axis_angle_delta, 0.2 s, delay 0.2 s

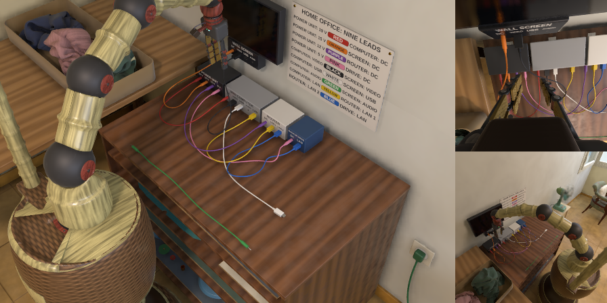R 761 243 888, 10 -1 -100, -6 -100 0, 44. Base. Camera -300 -991 2063, 46 53 -71, 73 -68 -2

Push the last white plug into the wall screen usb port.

position: -4.7 -9.2 -1.9; rotation: -0.02 0.04 -1.00 14.0
base: 0.0 0.0 0.0
